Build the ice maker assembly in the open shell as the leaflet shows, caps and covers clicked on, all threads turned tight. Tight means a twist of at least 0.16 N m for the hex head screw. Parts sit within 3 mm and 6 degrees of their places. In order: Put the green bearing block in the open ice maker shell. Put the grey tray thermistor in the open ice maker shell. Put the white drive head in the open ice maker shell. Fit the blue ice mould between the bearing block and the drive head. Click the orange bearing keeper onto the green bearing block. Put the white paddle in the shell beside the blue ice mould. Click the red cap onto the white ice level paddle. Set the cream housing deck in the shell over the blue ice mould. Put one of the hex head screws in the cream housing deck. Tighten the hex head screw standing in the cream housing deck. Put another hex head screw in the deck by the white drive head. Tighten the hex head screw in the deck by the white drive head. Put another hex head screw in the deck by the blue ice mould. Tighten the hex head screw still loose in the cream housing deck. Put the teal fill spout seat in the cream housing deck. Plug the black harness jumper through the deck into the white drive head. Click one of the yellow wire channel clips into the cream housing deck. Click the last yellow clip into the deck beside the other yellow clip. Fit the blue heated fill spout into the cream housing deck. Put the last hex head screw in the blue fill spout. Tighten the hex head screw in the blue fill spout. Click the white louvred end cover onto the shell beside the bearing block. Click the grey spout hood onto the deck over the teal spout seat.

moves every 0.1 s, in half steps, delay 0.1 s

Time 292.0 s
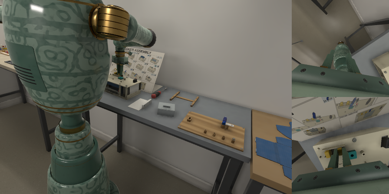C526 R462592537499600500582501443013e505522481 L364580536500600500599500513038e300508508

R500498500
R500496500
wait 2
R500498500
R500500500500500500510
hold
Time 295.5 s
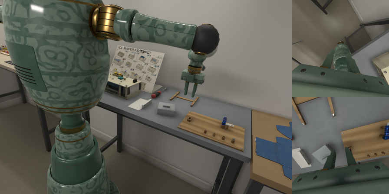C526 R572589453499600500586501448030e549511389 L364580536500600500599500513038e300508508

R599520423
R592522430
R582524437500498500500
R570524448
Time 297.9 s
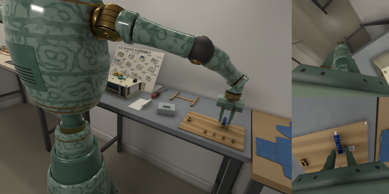C526 R607608427500600501587500450030e550521397 L364580536500600500599500513038e300508508

R500500500
R500500500500500500470
hold
hold
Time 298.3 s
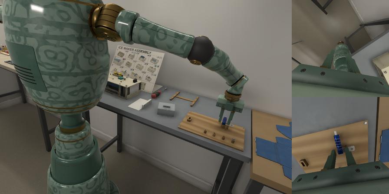C526 R607608427500600501587500450015e550521397 L364580536500600500599500513038e300508508

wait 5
R500502500
hold
hold
R500490500
R499472501
R492446506
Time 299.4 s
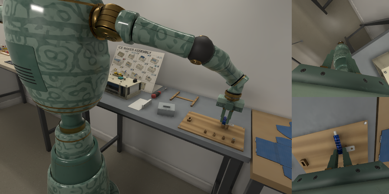C526 R607606427501600501587500450015e550519396 L364580536500600500599500513038e300508508

R478426515
R448424536
R421436555500502500500
R404452569
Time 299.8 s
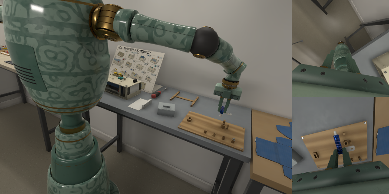C526 R598592433501600501587499450015e548512387 L364580536500600500599500513038e300508508

R397460573500502503500
R394466573500502503500
R394472573
R394476573501502501500
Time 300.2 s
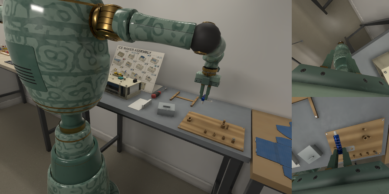C526 R577584448501600500586499449015e548510385 L364580536500600500599500513038e300508508

R393478575e513498531
R391480576
R391480576499502501500
R391484574
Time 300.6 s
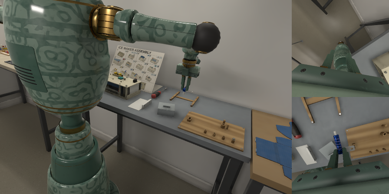C526 R554580464501600500585499448015e550510393 L364580536500600500599500513038e300509508

R393484575501502501500
R393486575501502501500
R393486575
R394488573500502500500
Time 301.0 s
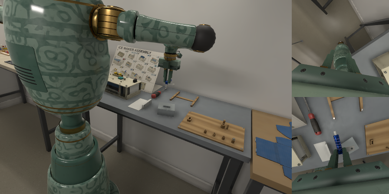C526 R532577479501600500585500447015e552512411 L364580536500600500599500513038e300509508

R393490575
R394492573501502501500
R394494573
R394496573501502501500
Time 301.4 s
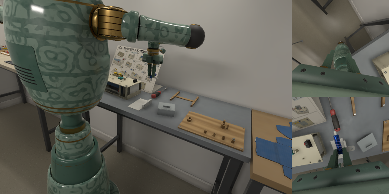C526 R510576495500600500584500446015e549512435 L364580537500600500599500513038e300509508

R393498575
R394500573500502500500
R398502572
R406504566501502501500
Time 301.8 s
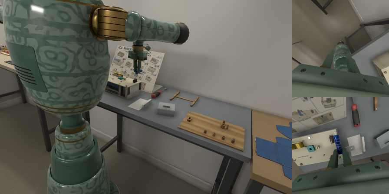C526 R486576512501600499583499445015e537512459 L364580537500600500599500513038e300509508

R415508560
R424512552
R435514546
R445518539
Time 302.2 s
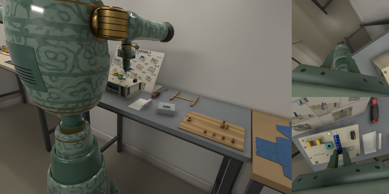C526 R472578521500600499583499444015e523513473 L364580537500600500599500513038e300509508

R457524531503502500500
R473524521
R488520510
R497512503
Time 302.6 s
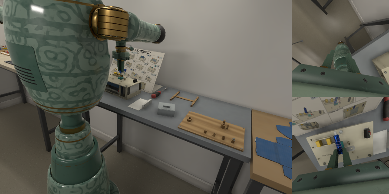C526 R465583526500600500582500443015e516516477 L364580537500600500599500513038e300509508

hold
hold
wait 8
R500498500
hold
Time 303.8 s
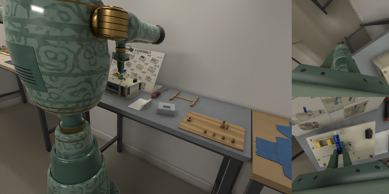C526 R465583527500600500582500443015e516517477 L364580537500600500599500513038e300509508

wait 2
R500502497504500498500
R500506497508500497500
R500506497508500497500
R500506497507500498500
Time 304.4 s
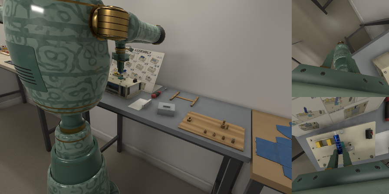C526 R465584526502600504582501443015e517517476 L364580537500600500599500513038e300509508

R501508499504500498500
R501508499
R499506499
hold
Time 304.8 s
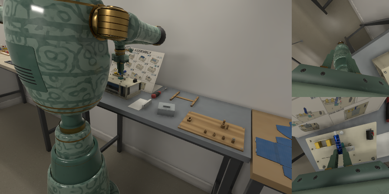C526 R465586526503600506582501443015e517518476 L364580537500600500599500513038e300509508

R498500496
R497500494
R495500493
hold
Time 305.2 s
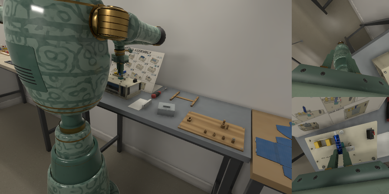C526 R465586526503600507582501443015e517518476 L364580537500600500599500513038e300509508

R497502494499500501500
R498504496494500503500
R499506499493500505500
R500508500492500506500
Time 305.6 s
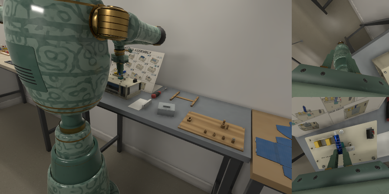C526 R465586526502600505582501443015e517518476 L364580537500600500599500513038e300509508

R501508501490500507500
R501508501490500507500
R501506501
hold
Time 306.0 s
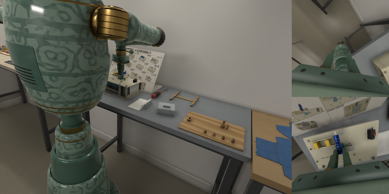C526 R465588526498600499582502443015e516520476 L364580537500600500599500513038e300509508

hold
R500498500
hold
hold
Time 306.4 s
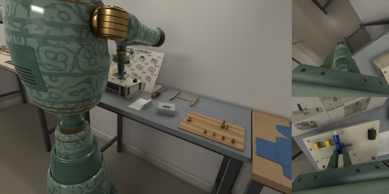C526 R465588526498600500582502443015e516520476 L364580537500600500599500513038e300509508

hold
R500506500
R500512500
R501514499
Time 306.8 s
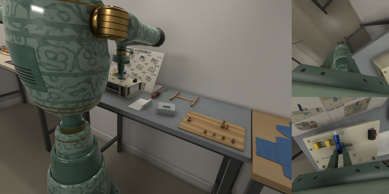C526 R465588526498600500582502443015e516521476 L364580536500600500599500513038e300509508

R501512499500500500510
hold
R499502499
hold
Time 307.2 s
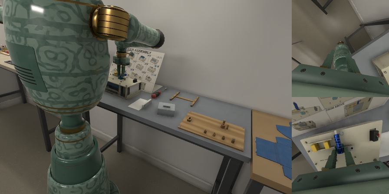C526 R465590526498600499582502443025e516522476 L364580537500600500599500513038e300509508

R500498500
R500488500
R504474496
R525468476
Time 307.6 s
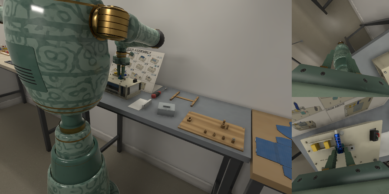C526 R465588526498600500582502443025e516520476 L364580537500600500599500513038e300509508

R551470454
R575478433499498499500
R589486419
R594492413
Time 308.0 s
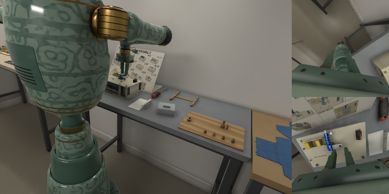C526 R477583516498600500583501444025e531516465 L364580537500600500599500513038e300509508

R596496411e578498398
R596498411500498500500e569500390
R597502410497498500497e560500382
R597502410497498500500
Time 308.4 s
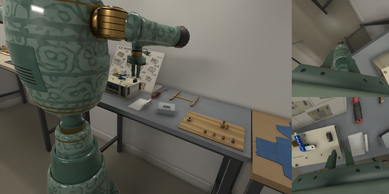C526 R499583496498600500583502445022e546515442 L364580537500600500599500513038e300509508

R598504411499498499500
R596506411
R596506411499498499500
R597506410
